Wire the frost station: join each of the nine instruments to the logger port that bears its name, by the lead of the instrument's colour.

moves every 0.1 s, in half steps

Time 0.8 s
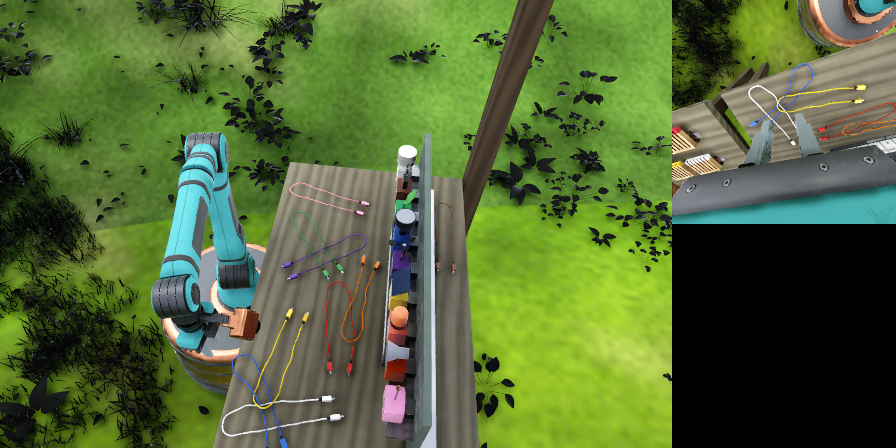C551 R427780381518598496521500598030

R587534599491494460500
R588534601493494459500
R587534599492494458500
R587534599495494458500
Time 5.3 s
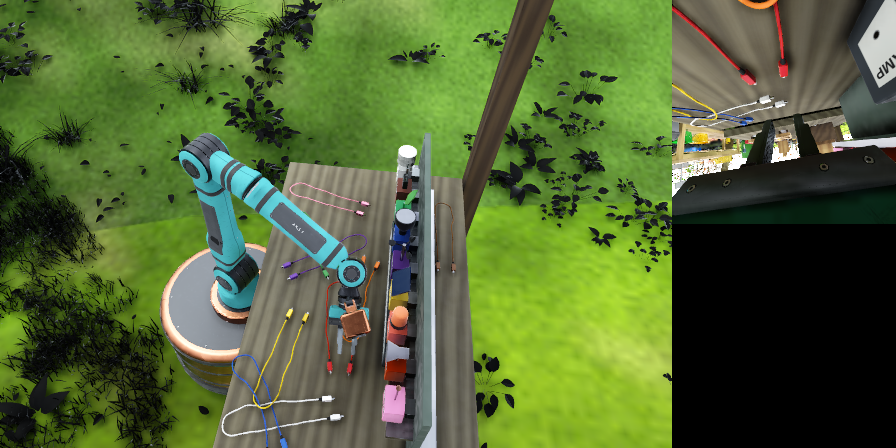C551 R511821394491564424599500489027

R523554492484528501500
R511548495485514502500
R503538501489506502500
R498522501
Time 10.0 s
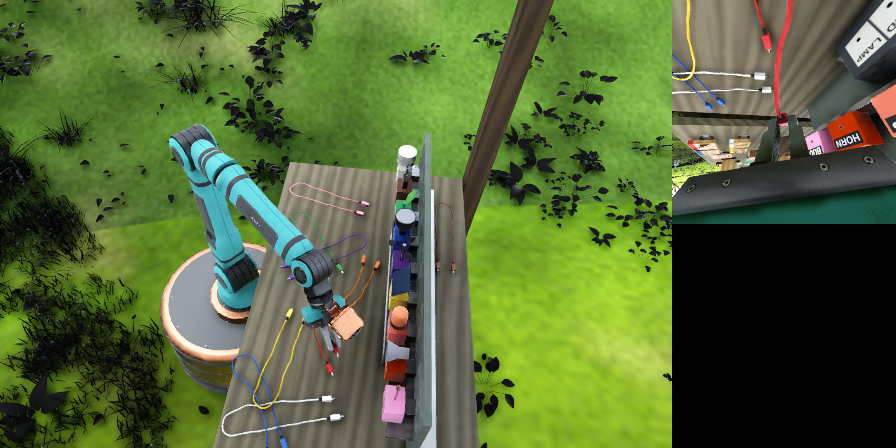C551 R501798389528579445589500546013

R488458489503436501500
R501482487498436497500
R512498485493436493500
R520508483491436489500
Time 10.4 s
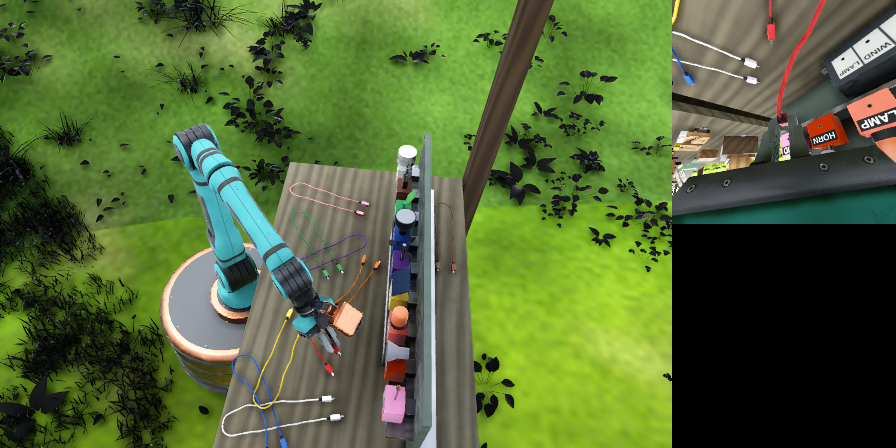C551 R502796387548578459565500576013

R523510483490436485500
R524510482492436484500
R527512483494438483500
R537510484494444483500
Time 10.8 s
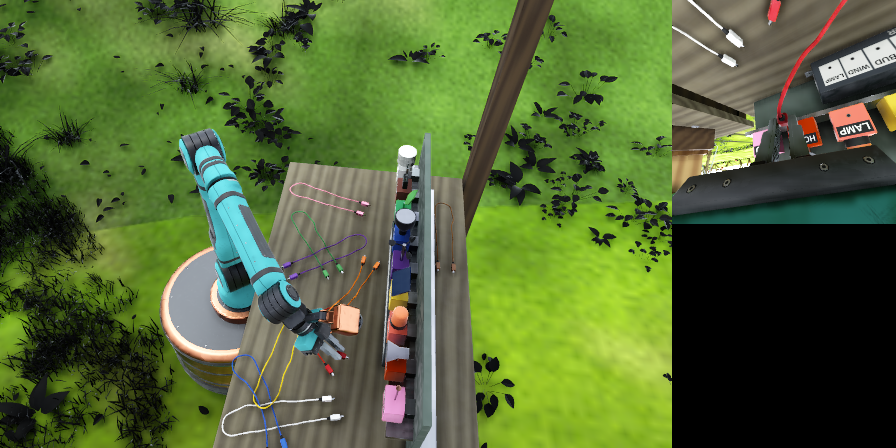C551 R506798383567571478532500595013

R548510486495454482500
R566508489496468483500
R579508490498480485500
R580504492498490489500
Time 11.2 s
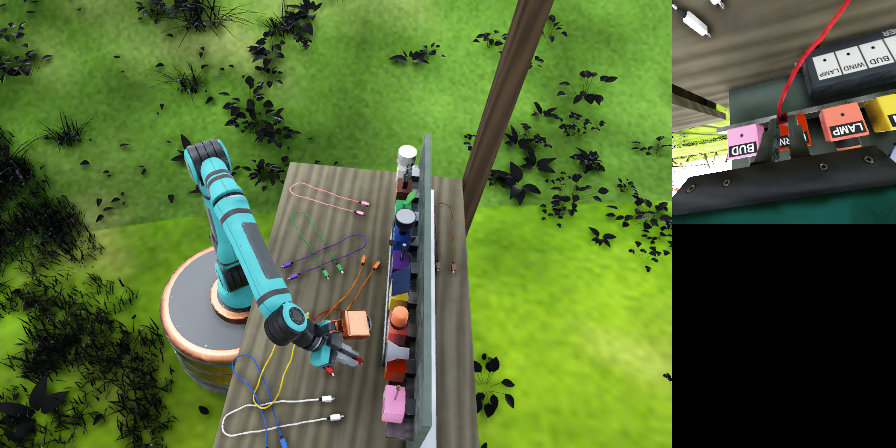C551 R518800381577563490513500599013

R571502495
R550498497500500496500
R531496500
R514496500
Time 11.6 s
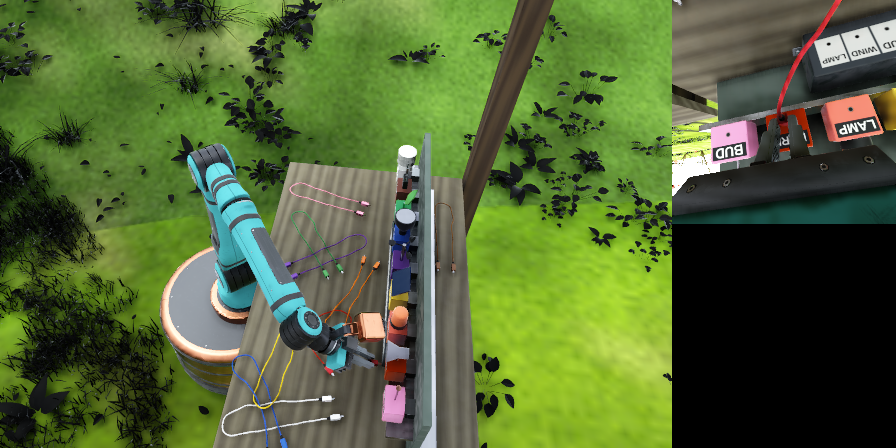C551 R527800380578561490513500599013

hold
hold
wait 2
R501498502
R506500501498498501500
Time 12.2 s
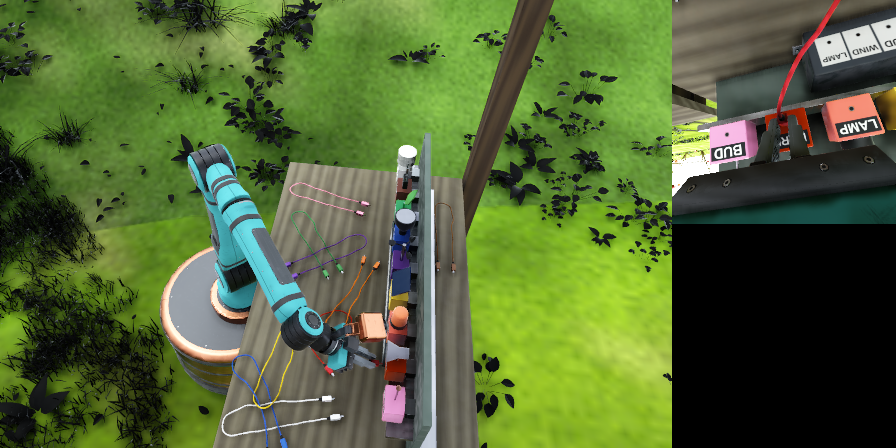C551 R528800379578561490513500599013

R510500501
R513500501
R513496501
R513496501
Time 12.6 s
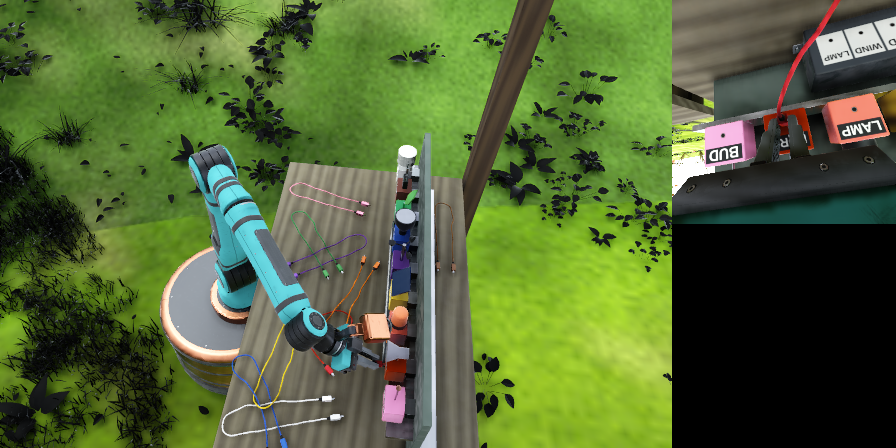C551 R530801379578562491512500599013

R512496500
R514496500
R517498501
R519498500
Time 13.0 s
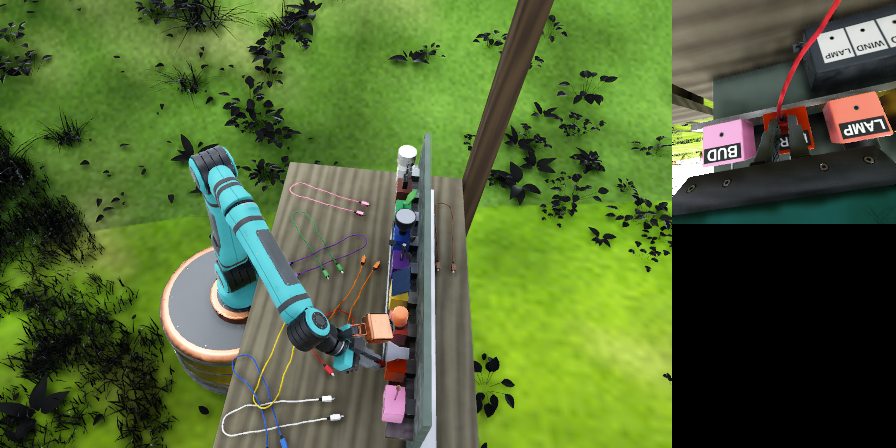C551 R531801379577562490512500599013

R522498500
R519498500
R519498500
R499498503499500498500
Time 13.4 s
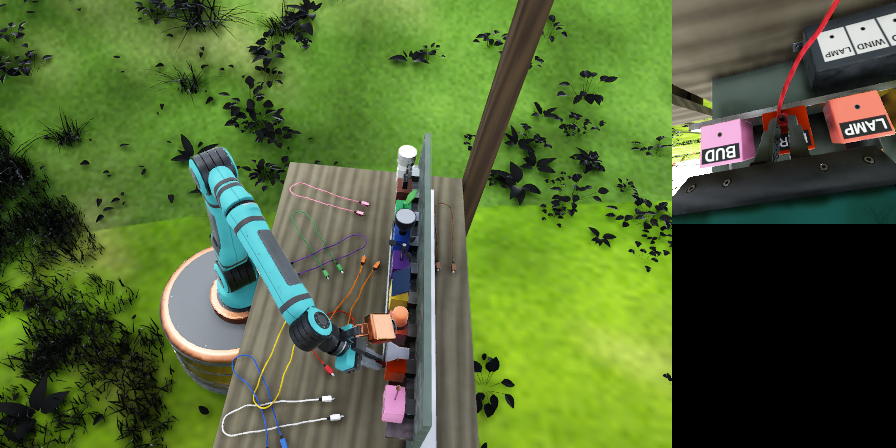C551 R532800379577563491512500599013

hold
hold
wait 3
R498496504500500500500
hold
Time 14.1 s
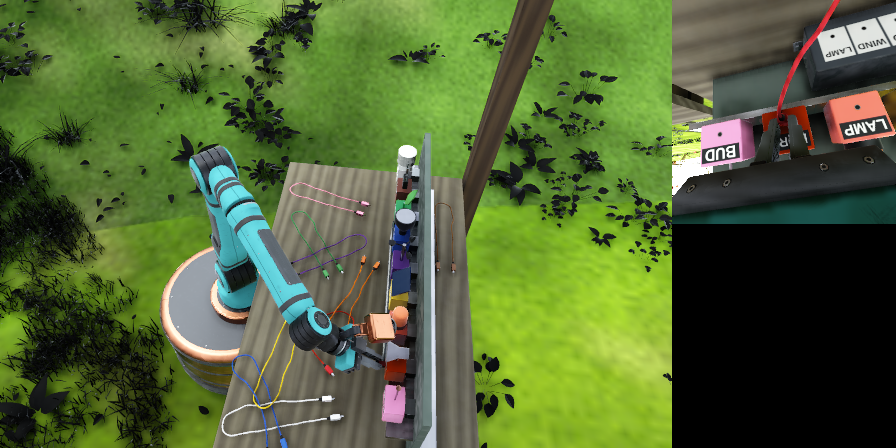C551 R532801379577563490512501599013

hold
hold
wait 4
R497496502500500500515
hold
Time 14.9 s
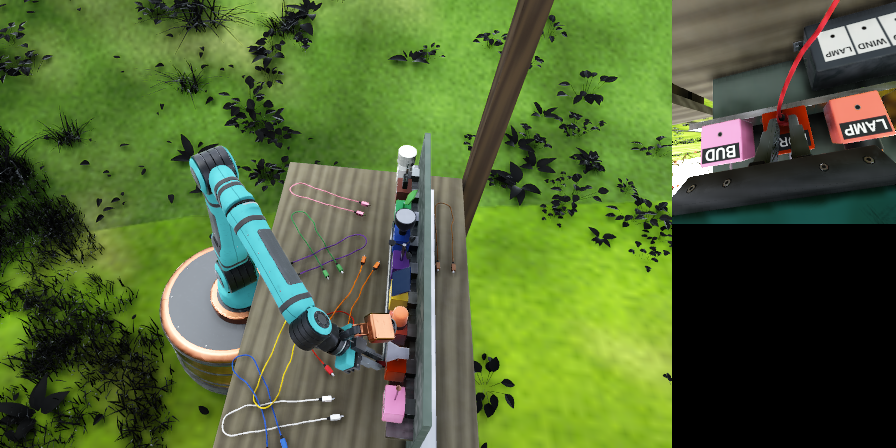C551 R532800379577563490513501599025

hold
hold
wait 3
R497494502
R495490503501498497500
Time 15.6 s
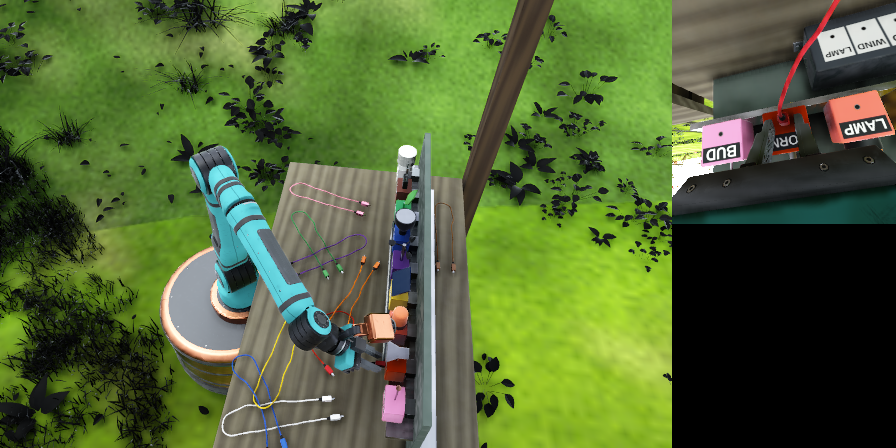C551 R532800379577563490513501599028

R482484505
R467476507
R444470509501500502500
R428468513500500504500
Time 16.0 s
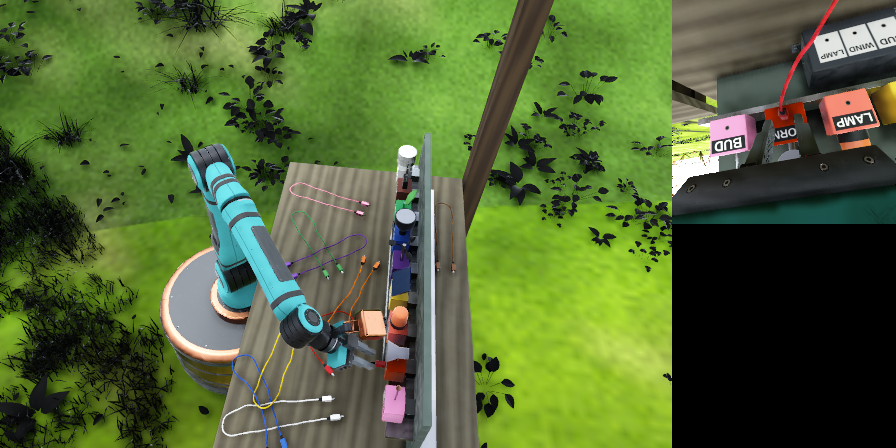C551 R525797380578562491512500599028

R420476523501496509500
R421486536501492509500
R443500560501484509500
R468512584500476504500
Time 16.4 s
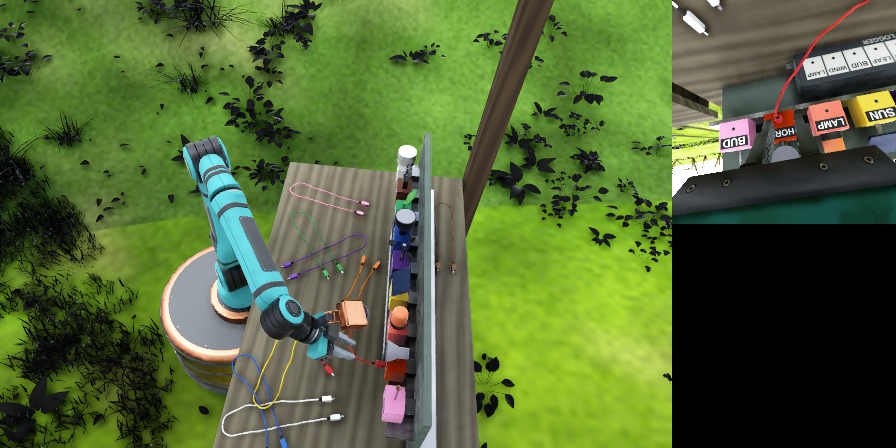C551 R513795387575566495506500600028

R499522610499466503500
R517528627500460500500
R527530635500456500500
R529534638502454499500
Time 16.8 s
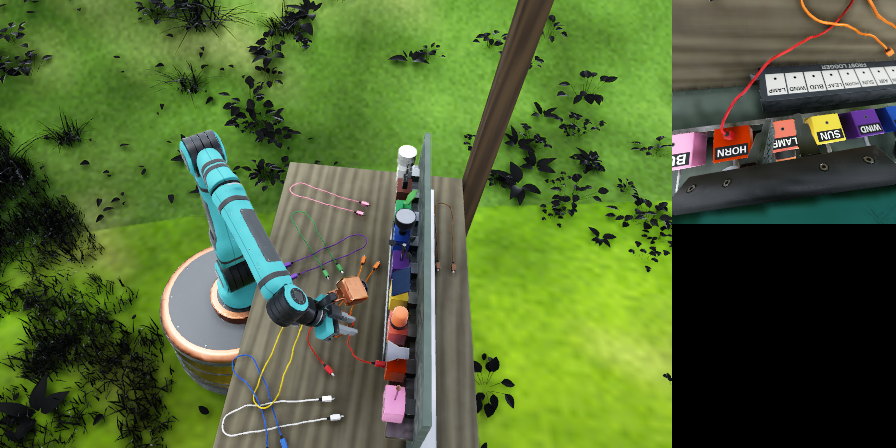C551 R516800408574566513483501598028

R530532637502454499500
R530532637502454499500
R530532637502456499500
R530534637502454499500
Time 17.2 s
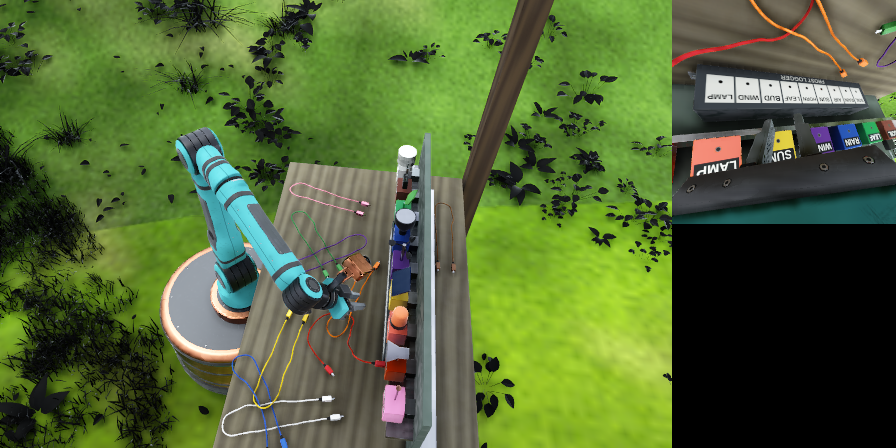C551 R522806432568566532457500590028

R530534640503454498500
R532534639503454498500
R530532640503454498500
R530532637503454498500
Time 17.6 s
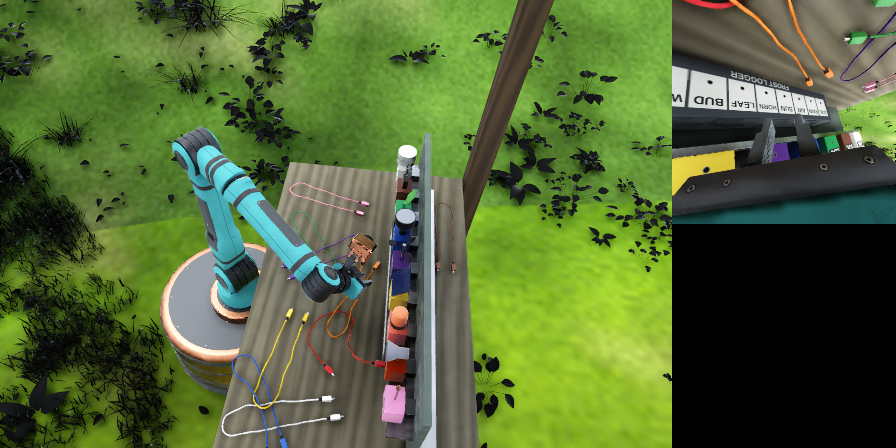C551 R527813456557565550434500575028

R529532635503454498500
R530534633503456498500
R528540622505460497500
R526546604508466495500
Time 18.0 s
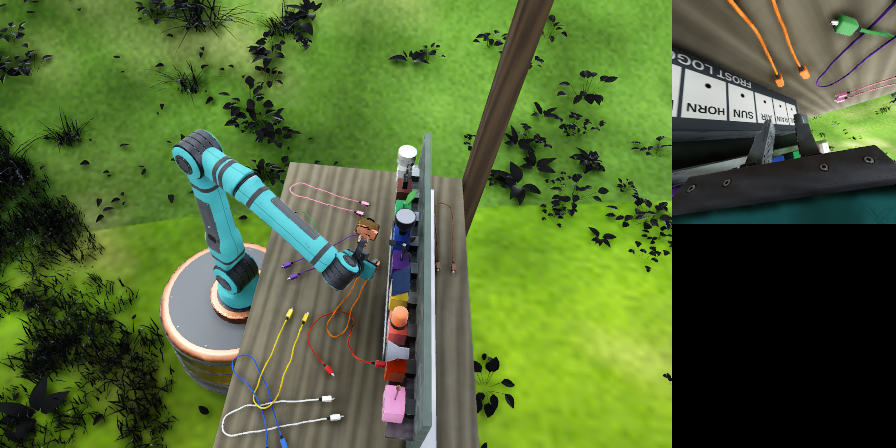C551 R533819478543563564417500556028

R524552575515476493500
R518554548516484492500
R512548523516492492500
R508536509512496492500
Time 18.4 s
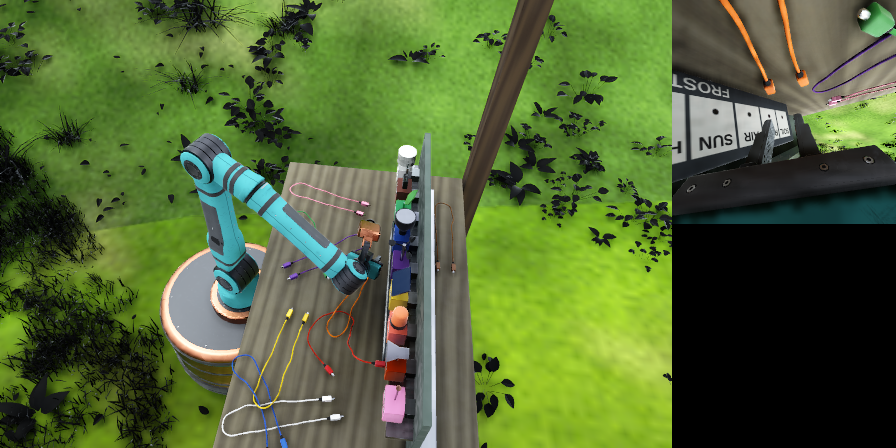C551 R536829486540555573412499548028

R504518502
R501508502
hold
hold
R502504499500504500500
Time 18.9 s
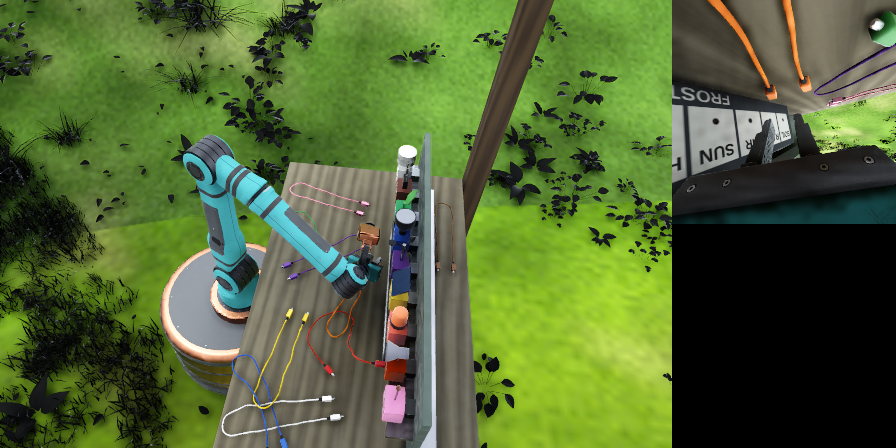C551 R536831486540553574412500548028

R503512498500506500500
R508528497498512501500
R510538496498514501500
R508544497498512501500
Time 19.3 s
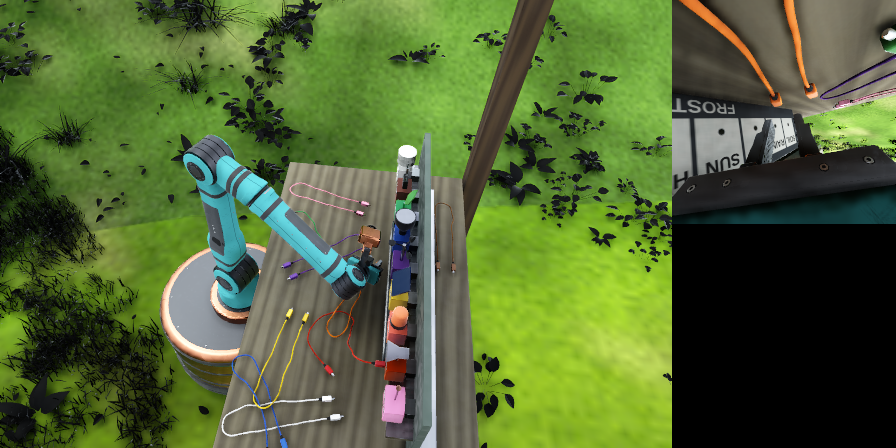C551 R538835486544554572415499552028

R506540498498508501500
R502532499
R500522500
hold
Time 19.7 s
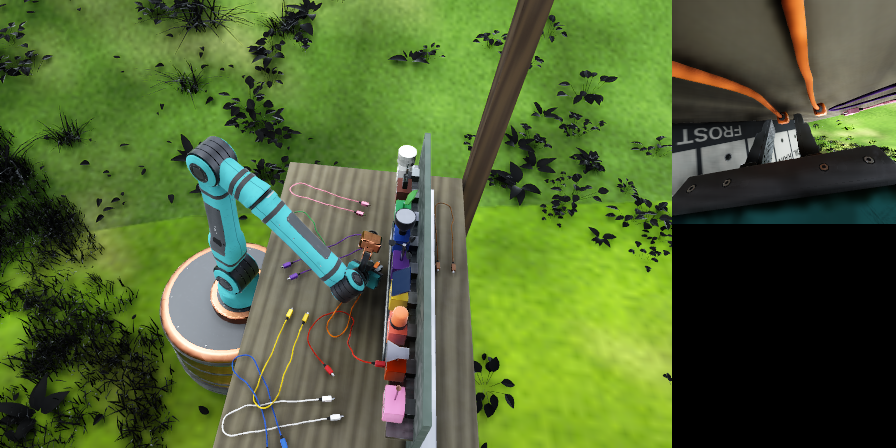C551 R539841485546555570417499555028

R498502501
hold
hold
R498498501500500500472
hold
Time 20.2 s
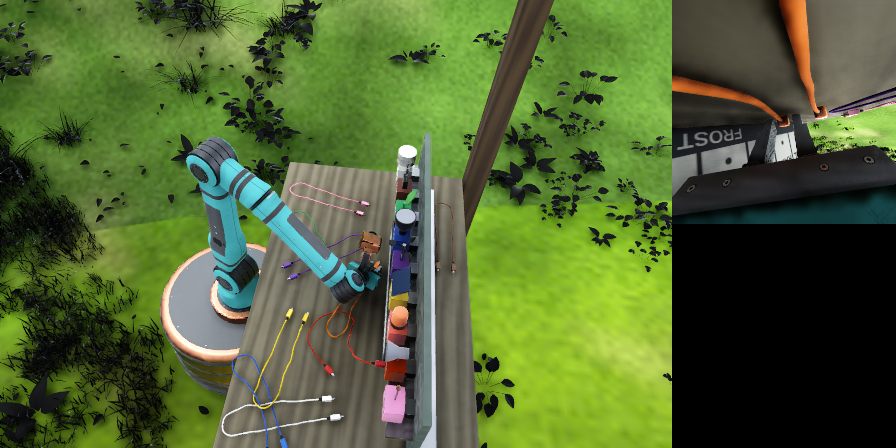C551 R539842485546555570417499555014

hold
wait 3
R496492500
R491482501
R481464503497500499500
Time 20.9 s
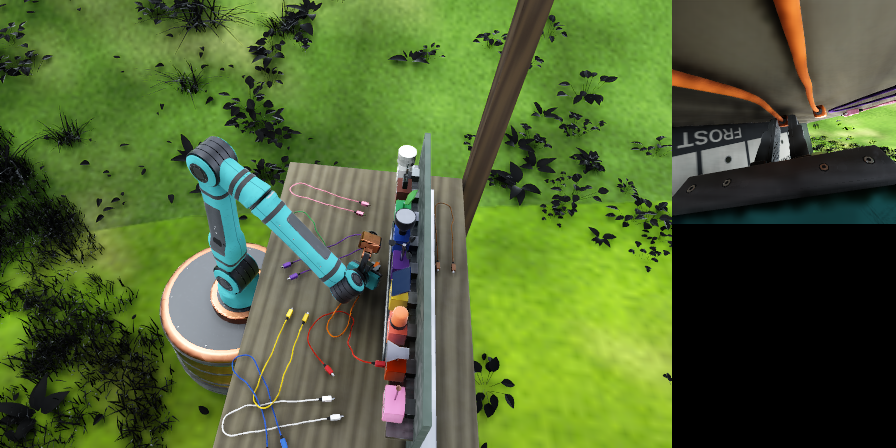C551 R538841485546555570417499555013

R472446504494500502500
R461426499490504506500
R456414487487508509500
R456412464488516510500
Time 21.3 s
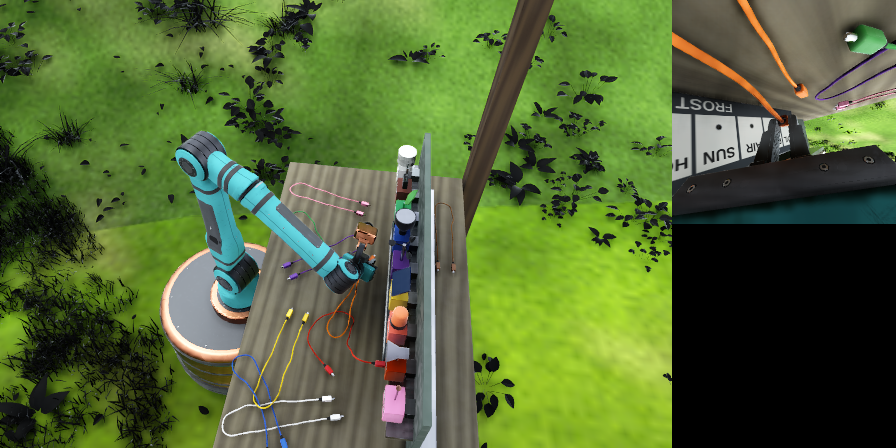C551 R532830485546559566418499557014

R457418440488526508500
R462428410493538507500
R463438391493546504500
R465444378495552503500
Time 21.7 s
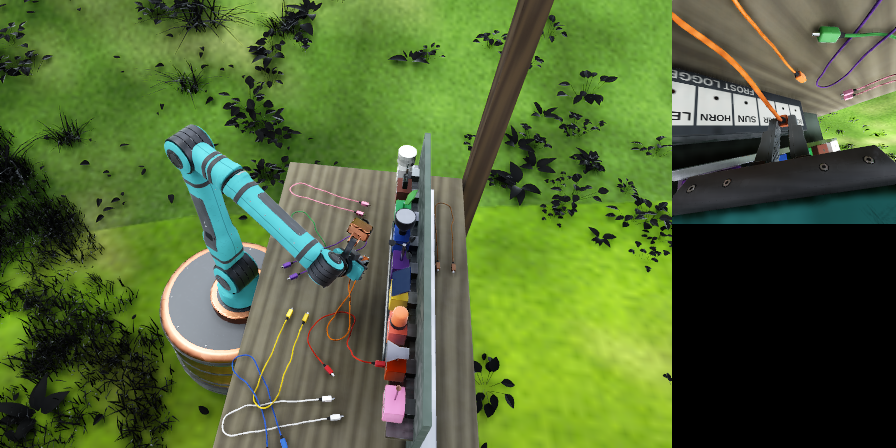C551 R525817471555565553431499572013

R466452372497554502500
R465462371497554502500
R467478369497554502500
R466502368498554501500
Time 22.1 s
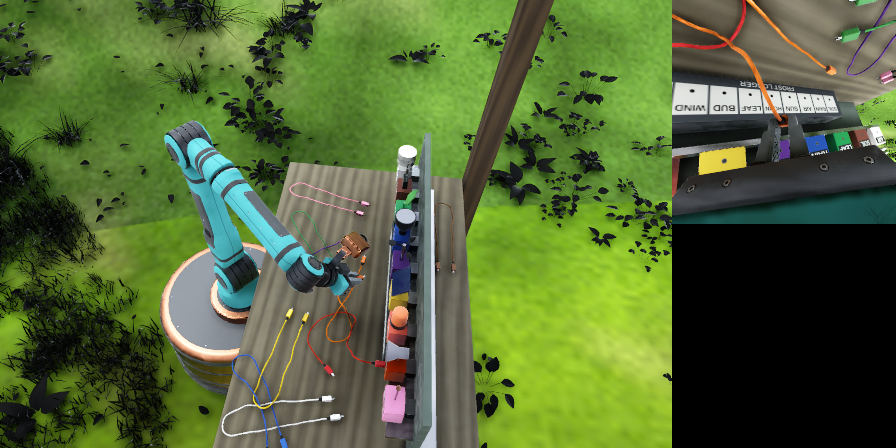C551 R519810449567566533457499590013

R466520368498556501500
R463534367498556501500
R466540368498556501500
R476544377499550498500
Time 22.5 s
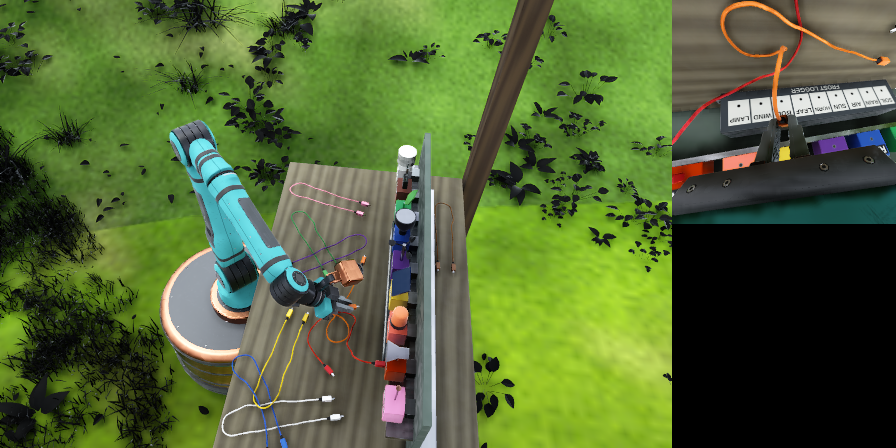C551 R513814426574567509488499599013

R492546391498544494500
R520548416498534489500
R546548442498524485500
R570550465497512481500
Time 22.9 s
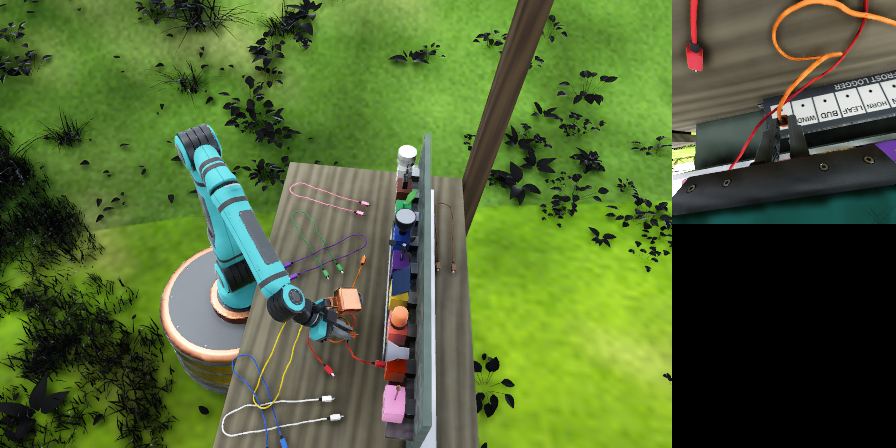C551 R515822409577563492510499599013

R580550480496506479500
R572548490496502483500
R556542495497500488500
R534530497
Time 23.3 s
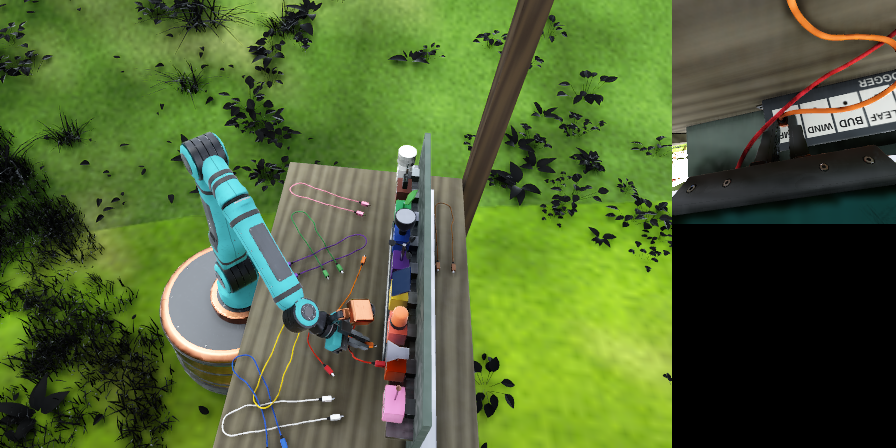C551 R528831406583554489513500599013

R519518500500500496500
hold
hold
hold
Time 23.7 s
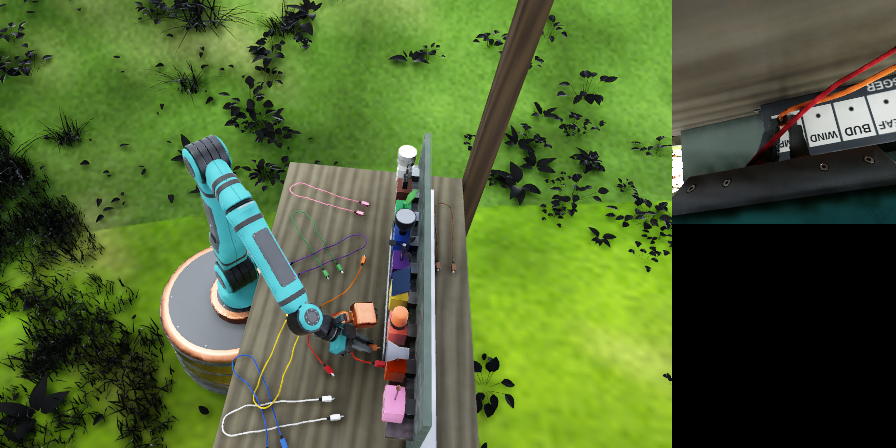C551 R530834406584553489513500599013

R498498501
R504498502
R507498503
R511498502500498500500
R511498502
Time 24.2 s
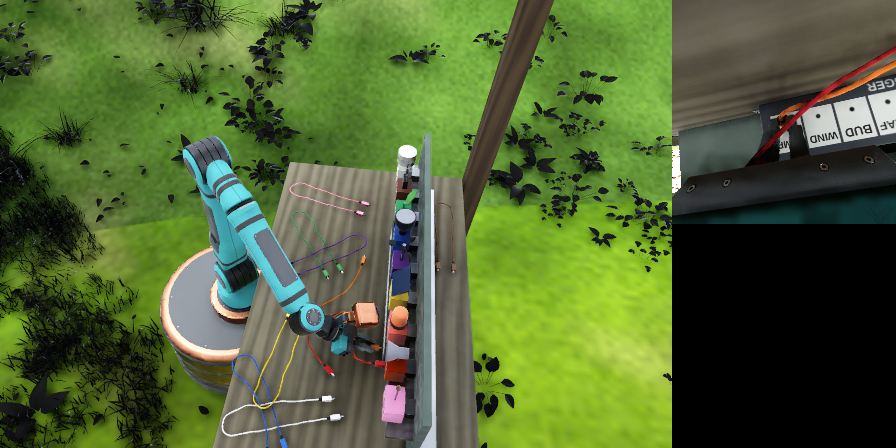C551 R532834406584553490512500599013

R513498501
R513496501
R513496501
R514496500
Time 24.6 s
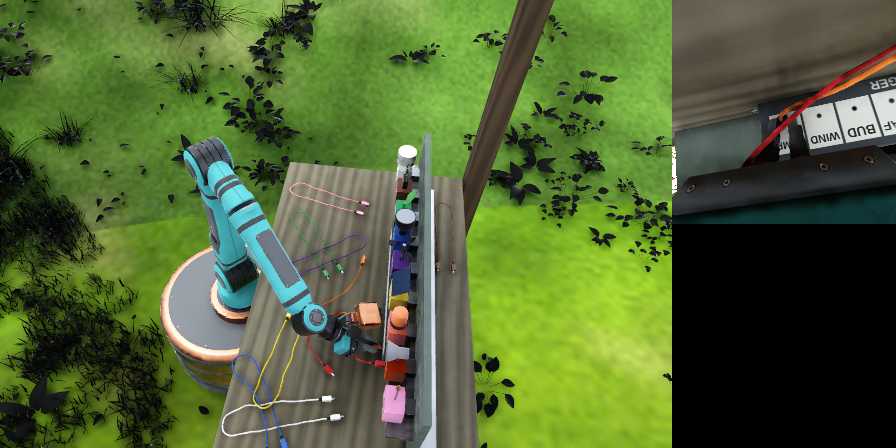C551 R534834406584553490512500599013

R516498499
R519498500
R519498500
R521498499
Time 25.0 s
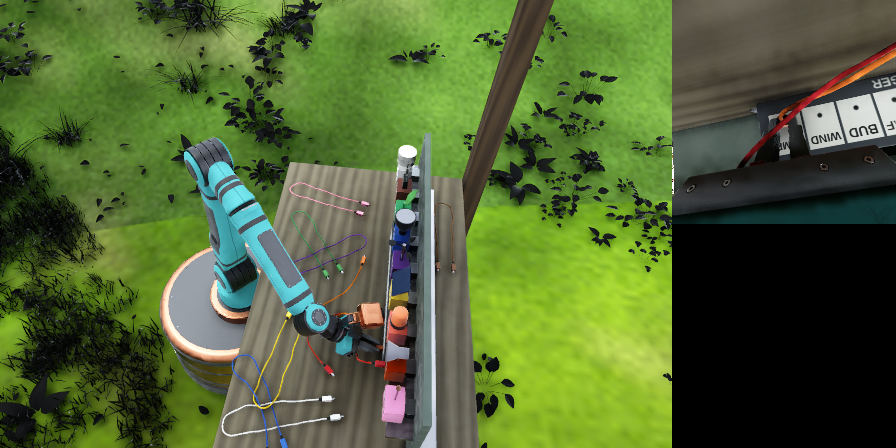C551 R535834405583554490512500599013

hold
R499498503499500498500
hold
hold
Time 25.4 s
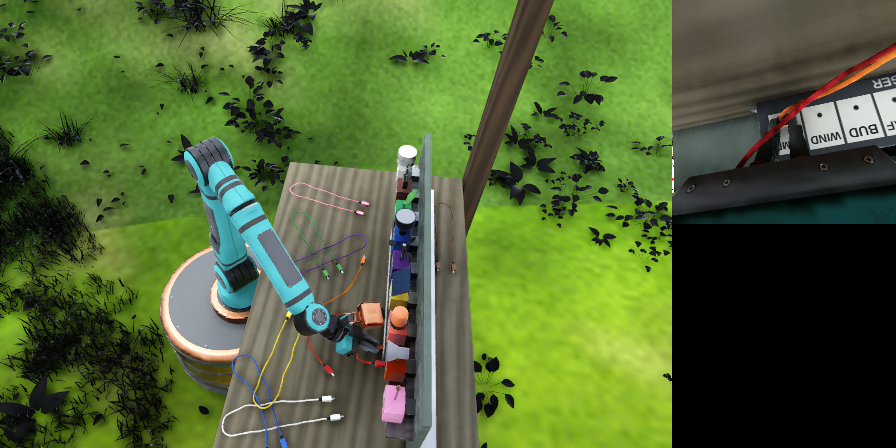C551 R535834406584554490512500599013

hold
hold
hold
R498496501500500500500
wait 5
